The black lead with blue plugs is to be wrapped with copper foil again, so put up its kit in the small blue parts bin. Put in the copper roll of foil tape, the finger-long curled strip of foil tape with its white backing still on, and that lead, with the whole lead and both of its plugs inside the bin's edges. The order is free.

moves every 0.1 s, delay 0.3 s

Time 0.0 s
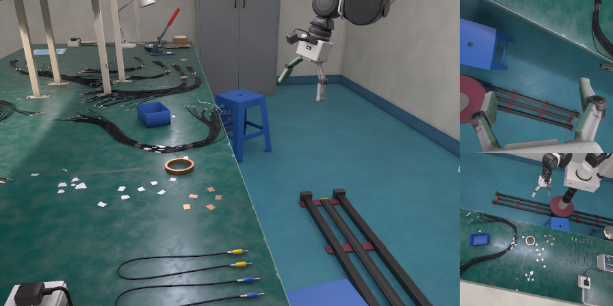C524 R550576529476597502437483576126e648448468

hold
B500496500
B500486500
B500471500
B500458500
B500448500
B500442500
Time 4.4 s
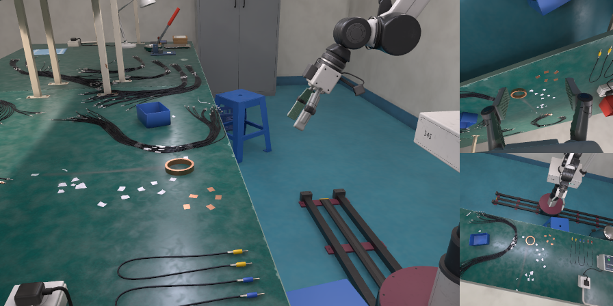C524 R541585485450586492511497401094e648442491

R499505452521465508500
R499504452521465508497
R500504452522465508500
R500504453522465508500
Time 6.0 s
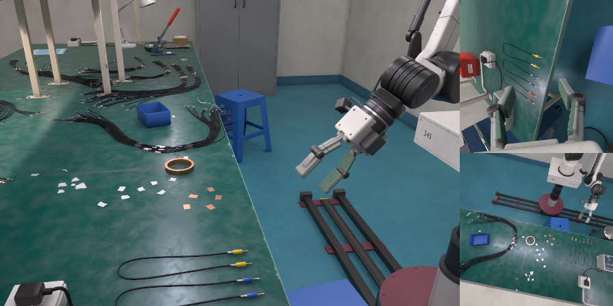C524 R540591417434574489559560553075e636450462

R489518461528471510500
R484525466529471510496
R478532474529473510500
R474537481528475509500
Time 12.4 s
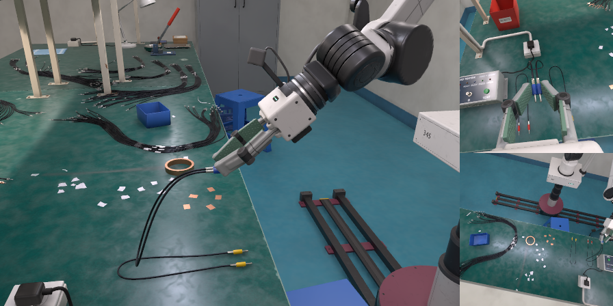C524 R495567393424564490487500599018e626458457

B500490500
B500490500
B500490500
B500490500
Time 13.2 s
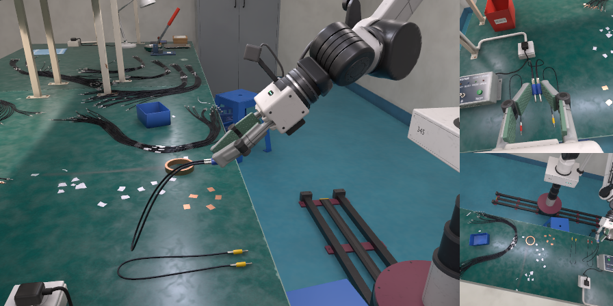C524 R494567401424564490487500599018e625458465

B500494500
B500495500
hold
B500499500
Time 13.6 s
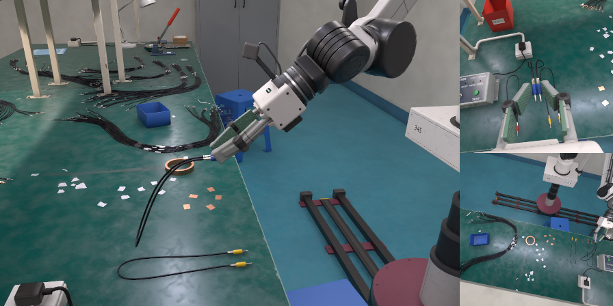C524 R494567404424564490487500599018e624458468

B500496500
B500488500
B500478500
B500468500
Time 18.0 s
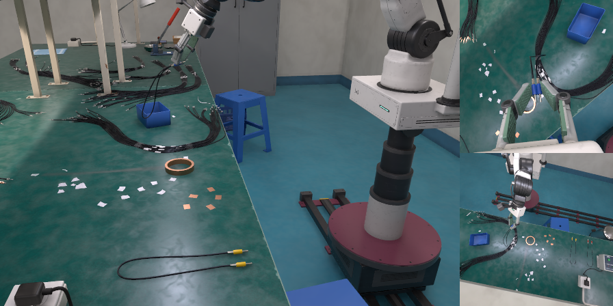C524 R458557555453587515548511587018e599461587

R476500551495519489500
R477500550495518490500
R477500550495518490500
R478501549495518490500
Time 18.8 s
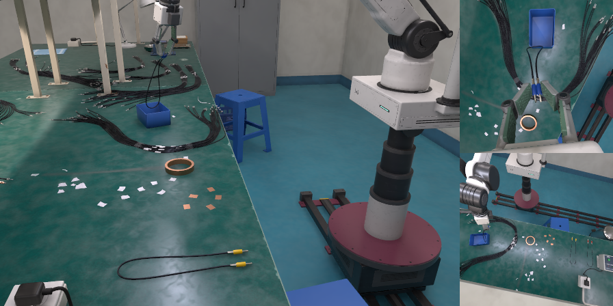C524 R442558591485597517583503556018e577479598

R496500508500503499500
hold
hold
hold
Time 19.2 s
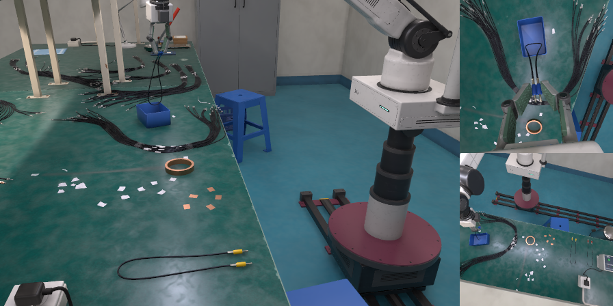C524 R438558599492598515588500548018e571487602

hold
R504513493
R506527487
R506539486
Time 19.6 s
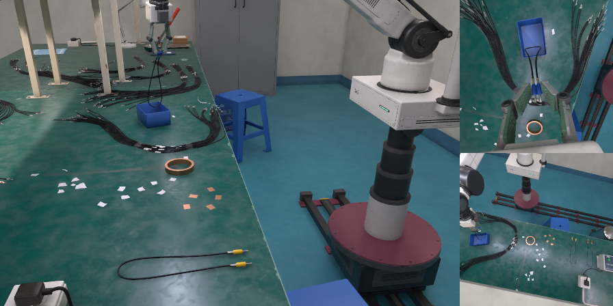C524 R438558599492598516588500548018e571487602

R504543492
R499540503501500500500
R493535512503500501500
R488528522506500503500
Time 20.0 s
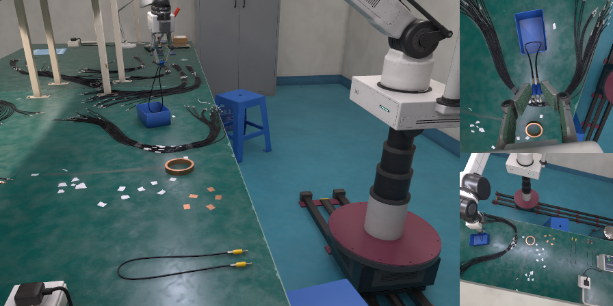C524 R440569595491598516588500548018e571487600

R484524528510500505500
R484528530514500508500
R484535527517500509500
R487542523518500510500
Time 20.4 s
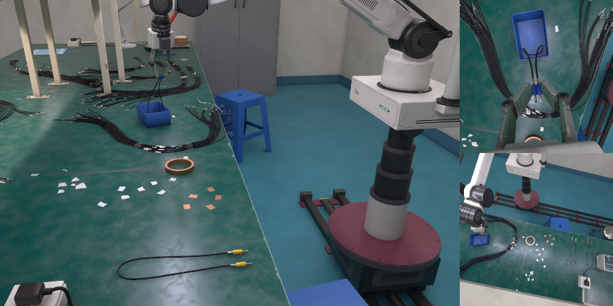C524 R437580601489597522588500548018e568492601

R488545520517500510500
R490547516516500509500
R492547514514500508500
R493544511510500505500
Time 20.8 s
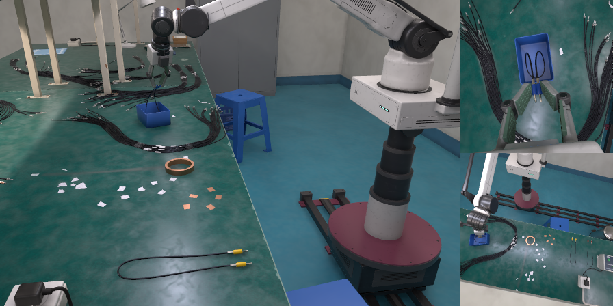C524 R432594610478589541588500547018e564498599

R494538510506500503500
R494533510501500500500
R494531511498500499500
R495529511497500498500
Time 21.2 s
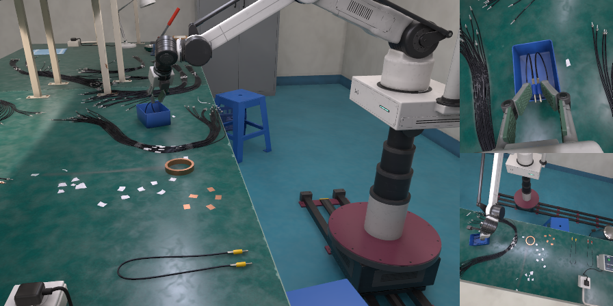C524 R429610615472580552588500548018e560508597

R495526510496500498500
R497518507
hold
hold
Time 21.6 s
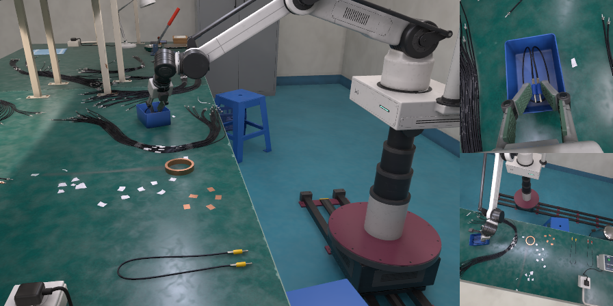C524 R427620618473582550588500548018e557516599

hold
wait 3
R499500500500500500510
R499500500500500500506
hold
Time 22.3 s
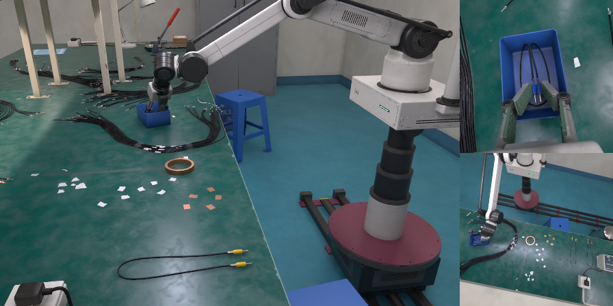C524 R427623619474583549588500547018e556518600

hold
R500495500
R500481500
R502467497500499500500
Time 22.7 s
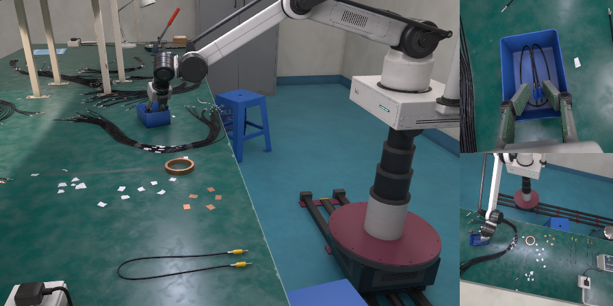C524 R427623619474583549588500547024e556518600

R505458488501497500500
R510459475503493501500
R515469459505488501500
R520479448506485501500
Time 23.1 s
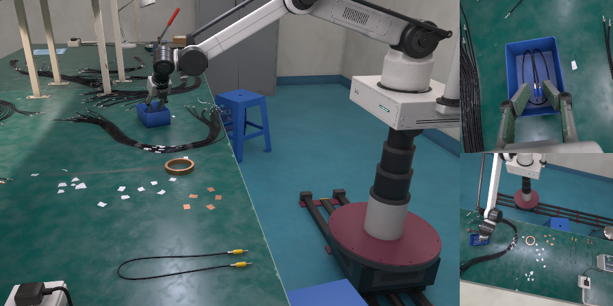C524 R427613618473583549587500548024e558511600

R522487441506483501500
R523492440506482501500
R524495440506482501500
R524499439506482501500
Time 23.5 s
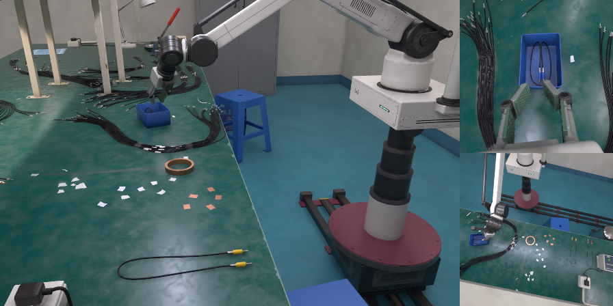C524 R432605604465580549580498560024e563501595

R523502438506482501500
R523505439506482501500
R523508439506483501500
R524510439506483501500
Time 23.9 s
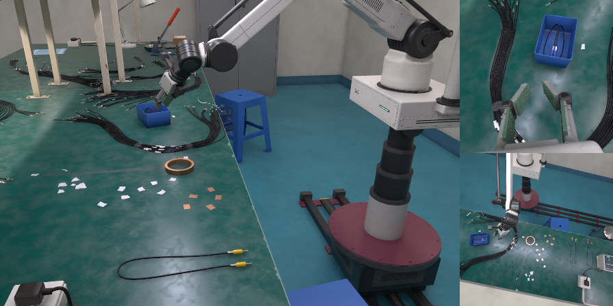C524 R442603580452575545563493578024e572491583

R523511439506483501500
R523512440506482501500
R523513440506482501500
R523515441506482501500
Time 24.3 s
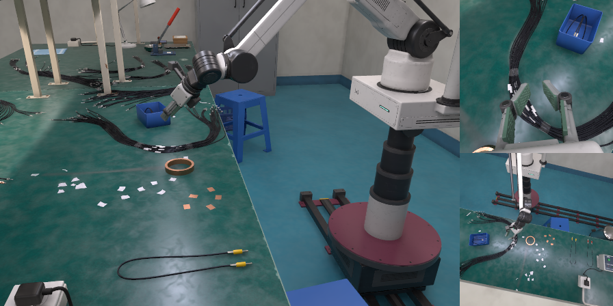C524 R450606558442571540545487589024e576490573

R522519443506483501500
R520522448505484501500
R516521458504487501500
R512517470503490500500
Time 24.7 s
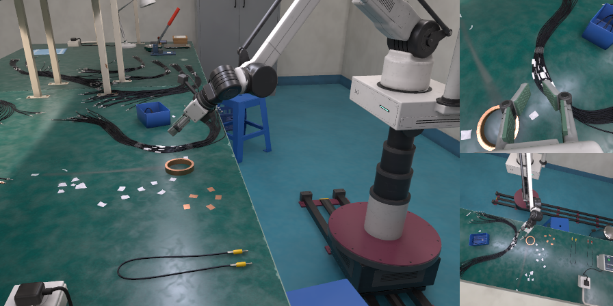C524 R458611537433567531525481595024e580492563

R506510484502494500500
hold
hold
R500500500
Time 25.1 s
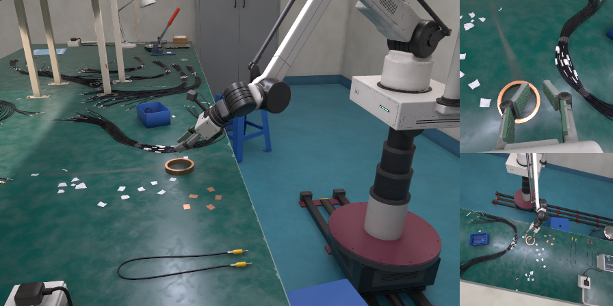C524 R462618525429565525512476596024e581496557

hold
R500502502
R499508507
R498515511
R498519511
R499520507
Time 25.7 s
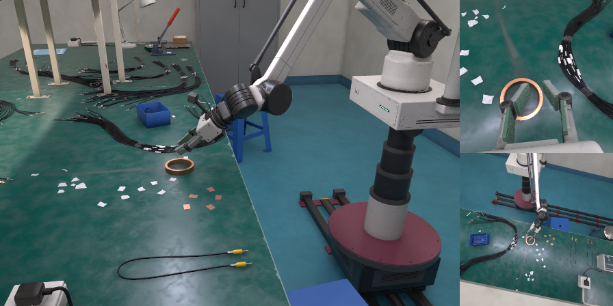C524 R462618525428565525512476596024e580496557

R500520503
R500517501
R500511500
hold
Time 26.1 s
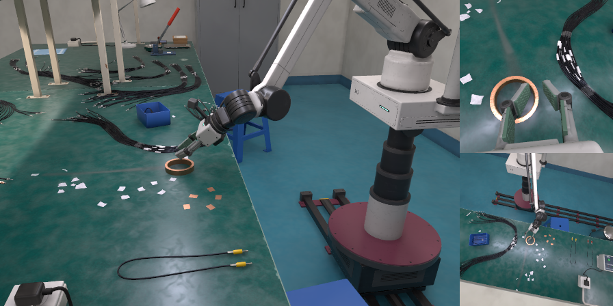C524 R462625528428565525512476596024e578501557

hold
hold
R500500500500500500476
hold
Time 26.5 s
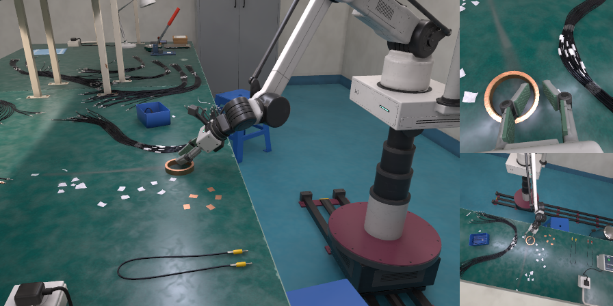C524 R462628528428565525512476596024e577503557

hold
hold
hold
hold
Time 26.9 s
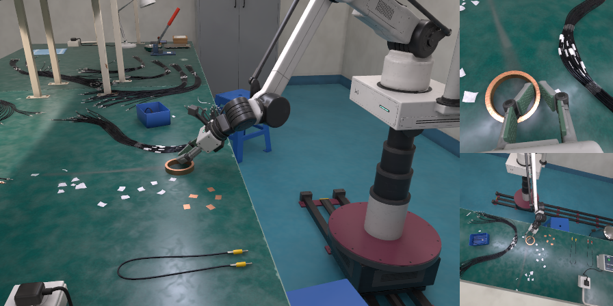C524 R462628528428565525512476596010e577503557

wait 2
R500489500
R500477500
R500463500
R500455500
R500452500
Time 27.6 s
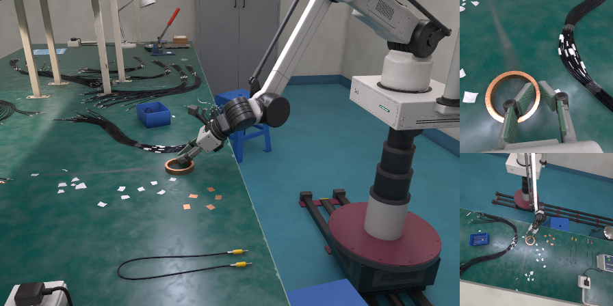C524 R462627528428565525512476596009e578500558

R500452500
R500459500
R500469500
R500481500
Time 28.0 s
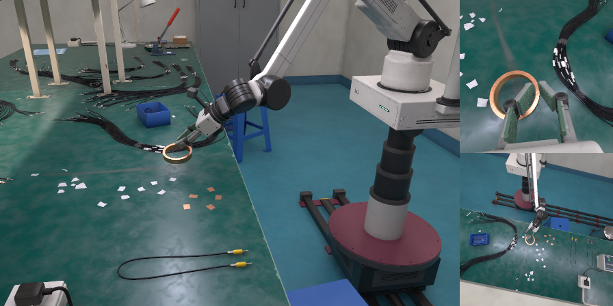C524 R462611528429566525511476596009e583489561

hold
hold
hold
hold
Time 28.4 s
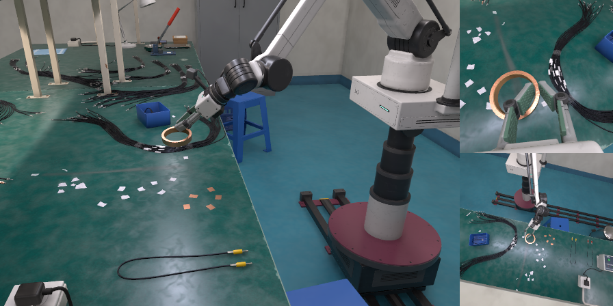C524 R462601528429565525512476596009e586484563

B500496500
B500488500
B500477500
B500468500
B500460500
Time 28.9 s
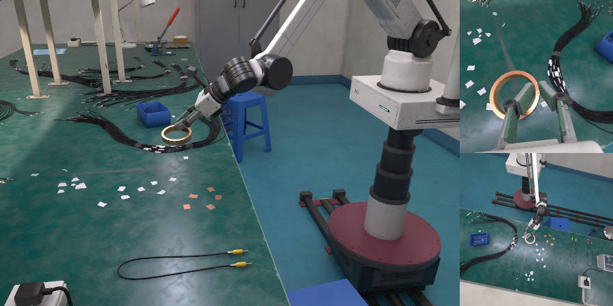C524 R462601530428565525512476596009e586484565

B500453501
B500446501
B500441501
B500437500
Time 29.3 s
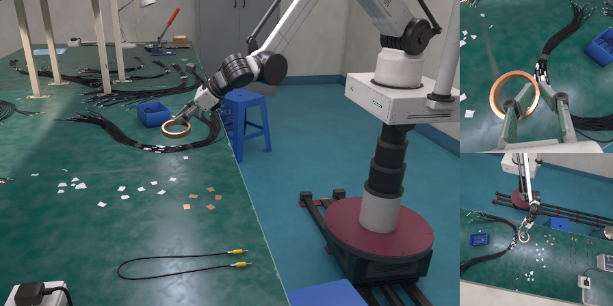C524 R460601544428565525512476596009e584484576

B500433500
B500431501
B500430501
B500431500
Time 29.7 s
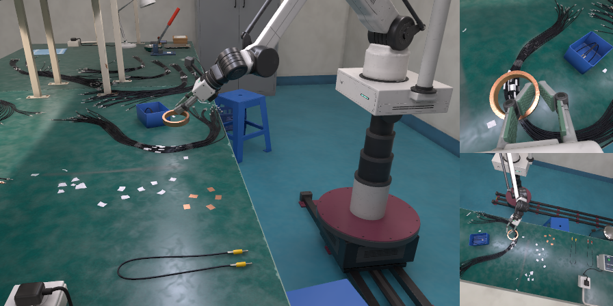C524 R456601573428565525511476596009e580484608

B500433500
B499436501
B499440501
B500445500
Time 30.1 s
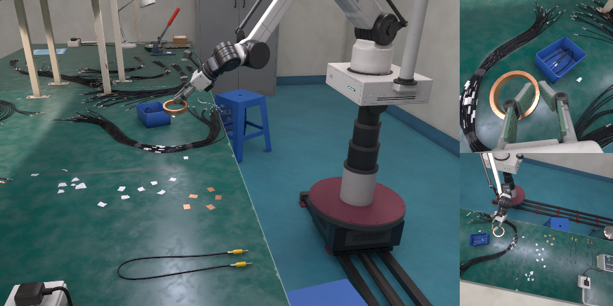C524 R452601603428565524511476596009e576484638

B500451500
B500459501
B500467501
B500475500
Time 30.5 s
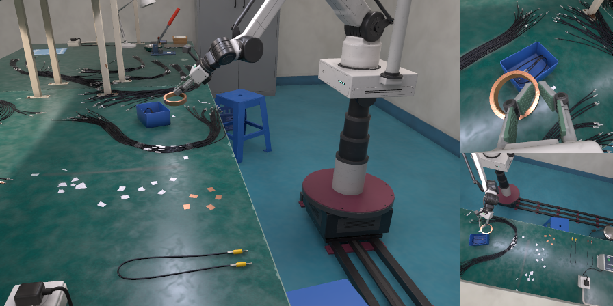C524 R449601624428565524511476597009e574484657

B500484500
B500493500
hold
hold
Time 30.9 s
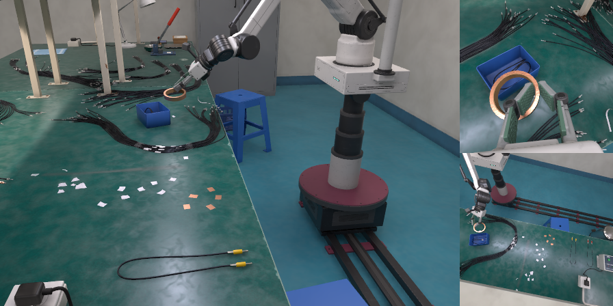C524 R447601638428565524511476597009e571484673

hold
hold
R488501497501496497500
R476503493502491494500
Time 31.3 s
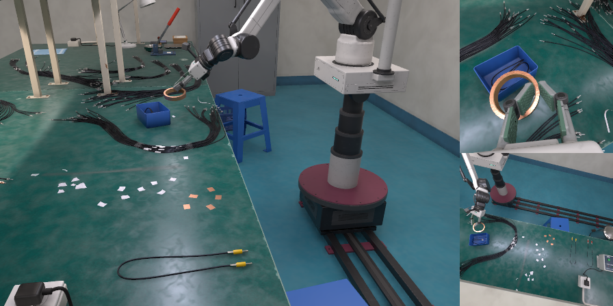C524 R447601638428565524511476596009e571484673

R464505490503487491500
R460506489503485491500
R459505488503485491500
R459505488503485491500
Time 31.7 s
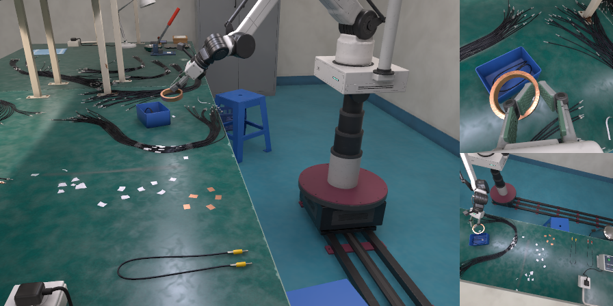C524 R442601636430568521504474596009e570485674

R465504489503487492500
R473503492502489494500
R484502496501493496500
hold
